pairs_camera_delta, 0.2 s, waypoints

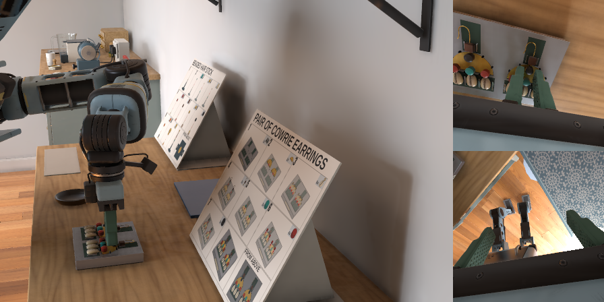R -454 19 1045, 2 97 26, -25 25 -94, 110. L -224 167 1285, 2 97 26, 26 24 -93, 15. Base. Camera 530, -2 -97 -26

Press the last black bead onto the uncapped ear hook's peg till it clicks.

R: position x=+0 y=+0 z=+0 | L: position x=-22 y=-99 z=-16 rotation rx=-0.1 ry=+0.5 rz=+0.1 grip=+40 | base forward=+0 left=+0 turn_left=+0.0
